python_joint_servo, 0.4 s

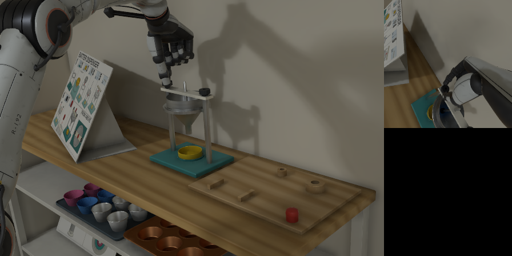R joints -46 35 56 -13 61 -23, 579 581 233, 1 0 -100, 63 78 0, 8, tips 14 45 177, 29 86 179, 10 63 100, -14 58 89, -31 58 80. Torso joints 490. Camera 171 -675 539, 33 88 -33, 92 -37 -8
arm.servo_j([-0.799, 0.604, 0.973, -0.226, 1.072, -0.401])
arm.gripper.move(0.008)
arm.move_thumb(0.014, 0.045, 0.177)
arm.move_index(0.029, 0.086, 0.179)
arm.move_middle(0.010, 0.063, 0.100)
arm.move_ring(-0.014, 0.058, 0.089)
arm.move_little(-0.031, 0.058, 0.080)
torso.move(0.490)

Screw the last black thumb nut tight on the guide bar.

arm.servo_j([-0.800, 0.603, 0.974, -0.228, 1.074, -0.400])
arm.gripper.move(0.010)
arm.move_thumb(0.022, 0.042, 0.177)
arm.move_index(0.022, 0.089, 0.179)
arm.move_middle(0.010, 0.063, 0.099)
arm.move_ring(-0.014, 0.058, 0.088)
arm.move_little(-0.030, 0.058, 0.079)
